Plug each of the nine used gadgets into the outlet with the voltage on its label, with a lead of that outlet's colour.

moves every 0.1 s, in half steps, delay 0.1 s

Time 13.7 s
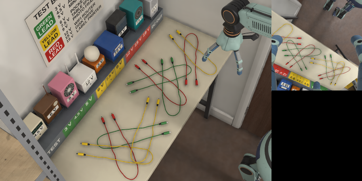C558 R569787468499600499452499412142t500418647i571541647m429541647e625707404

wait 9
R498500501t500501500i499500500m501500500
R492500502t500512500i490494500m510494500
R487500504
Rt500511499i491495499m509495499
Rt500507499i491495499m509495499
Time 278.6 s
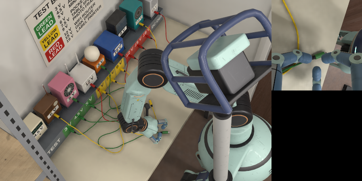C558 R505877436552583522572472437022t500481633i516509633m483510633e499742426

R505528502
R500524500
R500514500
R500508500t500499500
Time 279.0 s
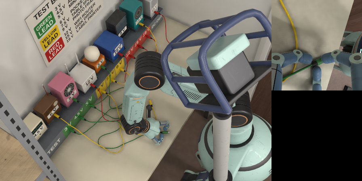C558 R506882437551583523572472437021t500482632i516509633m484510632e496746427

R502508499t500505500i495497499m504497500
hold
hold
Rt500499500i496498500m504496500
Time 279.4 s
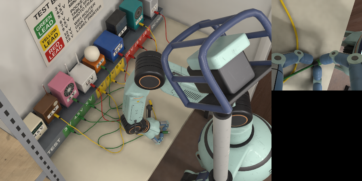C558 R506882437551583523573473437014t500484633i512507632m487509632e496746427

Ri496498500
Rt500500499i500500501m500499500
Rt500504499i498499499m502498498
R502508499t500505498i496499497m504498496
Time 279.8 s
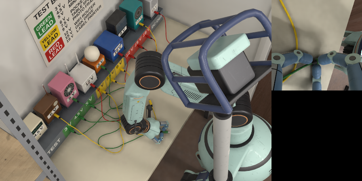C558 R506882437551583522573473437013t500483632i511505632m488507633e496746427

R502506499
R502496499m504497497
R502484499
R502476499t500502499i498499499
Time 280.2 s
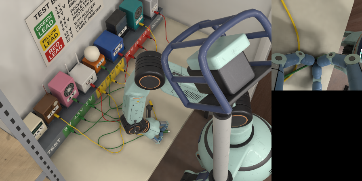C558 R506881437551583522573472437006t500487631i508504630m491505630e497745427

R500472500t500502499i498499499m502498499
R500466500t500501500i500500501m500499500
R500464500
R500478500t500501500
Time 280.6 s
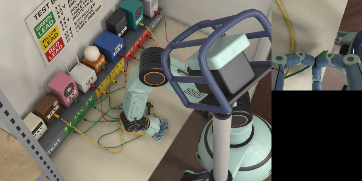C558 R506874437551583522573472437005t500487631i507504630m491505630e502739427

Rm501500500
R500500500
Rt500501500i499500500
Rm501499500
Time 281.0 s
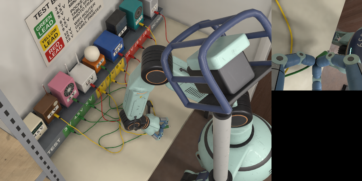C558 R506873437551583522573472437004t500488631i507504630m491505631e502739427

R482488495500492500500t500501500
R458472487502478499500i499499500
R441462479504470498500t500501500m502499499
R436460477504466498500
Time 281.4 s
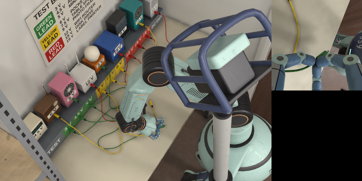C558 R500869435549582528579472445003t500488631i507504631m491505631e503738424

R432462479503464501500t500502500
R435468480503464501500t500503499i498499499m503498498
R435474480504464500500m504498498
R437478479504464500500t500504498i496498498m505497497
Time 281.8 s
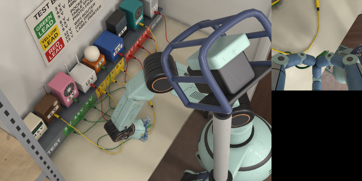C558 R486861431539582542591473467002t500489632i506503631m491505631e505736417

R437482479503462501500t500503498i497498498
R440486480503464501500m505497497
R438490481503464501500t500503498
R438492481503464501500
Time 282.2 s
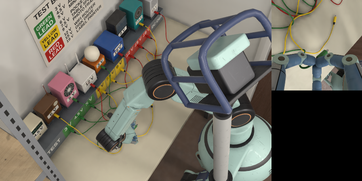C558 R471857427526581553596474493002t500489632i505503630m492505632e504737411

R440492480503462501500
R442492481504462503500
R442492481504462503500
R443494483504464503500
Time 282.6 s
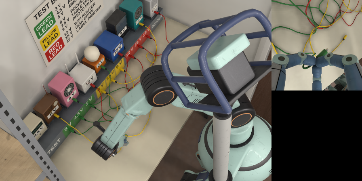C558 R458855423510579560595474519001t500489632i505503630m492505632e503739407

R440494482502464504500
R440492482502464504500
R443492483502464504500t500504497i496498498m506496496
R443492483502462504500t500505497i495498497m507496495
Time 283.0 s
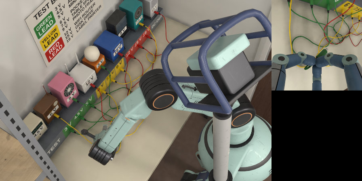C558 R444854419492578561586475544001t500489632i505503630m492505632e503740404

R440492482502462504500m506496496
R443492483502464504500
R440492482502462504500i496498498
R441492484500462504500i495498497m506496495
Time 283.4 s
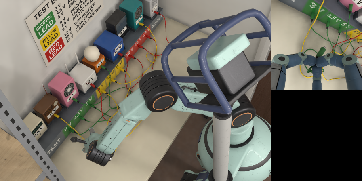C558 R431852415473577558571476566001t500490632i505503630m492505632e502741403

R439492483500464504500t500505497m507495495
R439492485502464504500
R457494489501474502500
Ri494497497
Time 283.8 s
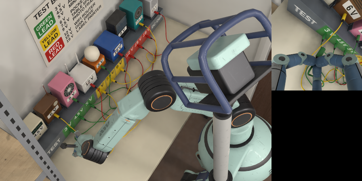C558 R417850412457576549552476582001t500490632i506503631m493505632e501742404

R497498499t500504497i496498498m505496496
hold
hold
hold
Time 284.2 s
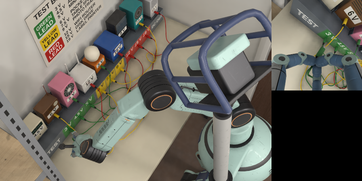C558 R416850411456576548550477583001t500490633i505502631m492505633e501742405

hold
R475500499502494504500
R447500496505488506500
R428504497510484511500
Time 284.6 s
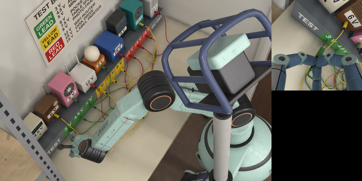C558 R413850411453575547548477584001t500490633i505502631m492505633e500742405

R419506501511482515500
R421512511510480515500t500505497i495498497m506496495
R424520523510478515500m507495495
R436522528508482512500i494497496
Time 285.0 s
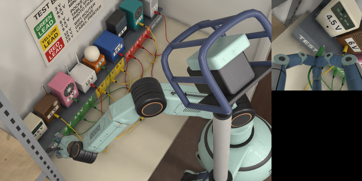C558 R393852413439565545537474589000t500490632i505502631m493505632e493754405

R448522529504488509500t500505496
R459518526503492507500
R468514522t500504498i494498497m506497496
R481506511t500505497i494498496
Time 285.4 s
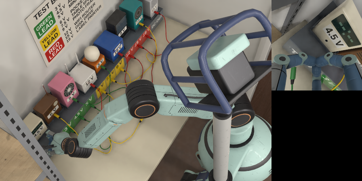C558 R384856418434561543533473590000t500491632i506502631m494503632e489759408

Ri494497496m506497495
Ri493497496m507496495
R500500500
hold
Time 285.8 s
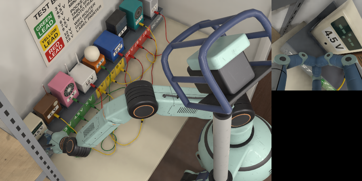C558 R383857419433561543533473590000t500491632i505502631m494504632e488761409

R505500497499500498500i494497496m506496495
R526494485498496496500t500500498i498500498m502499497
R549488472498488496500t500493500i507504500m494503499
R564486467498480492500t500489501i512507501m489506500
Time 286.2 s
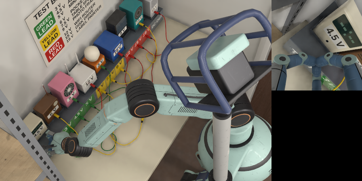C558 R386856417433562541530473591000t500491632i506502631m493504632e489759408

R569486467499472485500m490506502
R568492470499468483500
R568498474499468483500t500499500i502502501m498502501
R566508484500468482500
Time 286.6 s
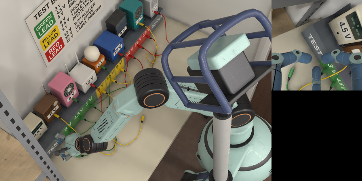C558 R403854409432570524505472596023t500480633i517509632m483510633e499744411

R563516492501468484500
R560528500501468484500
R555540509503468483500
R544554512503470483500
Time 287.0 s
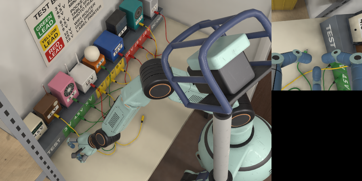C558 R415858408436576511482471594022t500481633i517509633m483510633e502739414

R531562510504472485500
R513560505502480490500
R501550502502488495500
R497526499501494497500
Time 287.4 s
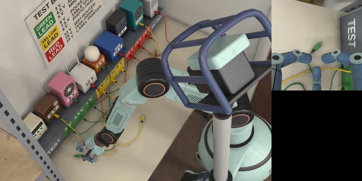C558 R420872409442582502462471588022t500481633i516509633m483510633e497745418

R500508500
hold
hold
R473520504500498500500
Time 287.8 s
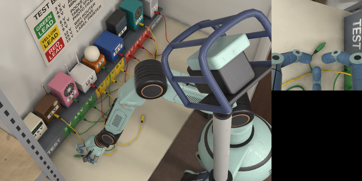C558 R420873409443582501461471587022t500481633i516509633m483510633e496746418

R450538506500496500500
R461542506
R487532502
R502520499
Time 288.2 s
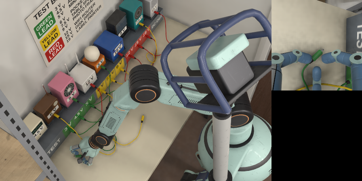C558 R413880410443582500459472587022t500481633i516509633m483510633e492753419

R501512497
R499508498
Rm500499500
Rt500505501i495497500m504497500
hold
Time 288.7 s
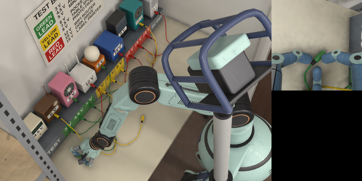C558 R413882410443582500459472587022t500482632i516509633m484511633e491755418

R498506501t500505500
Rt500505500i495497500m504497500
Rt500504500i495497500m504497500
Rt500504500i499500500m504497500
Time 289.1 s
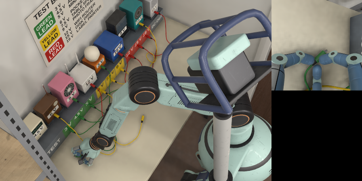C558 R413882410443582500459472587011t500487633i511507633m488508632e490755418

Rt500500499m504497500
Rt500501499i499499499m500499500
Rt500503498i496497497m503498497
Rt500504497i494497496m504497496
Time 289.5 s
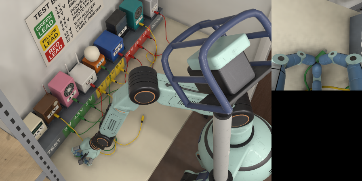C558 R413882410443582500459471587008t500488633i511506633m491506633e490755418

R500498500t500504498i494497497
R500488500
R500478500t500505497i498499500m505496496
R500474500
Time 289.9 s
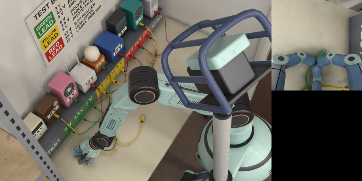C558 R413881410443582500459471587004t500489633i507504630m491506633e491753419

R500470500
R500464500
R500468500m505495495
R500486500
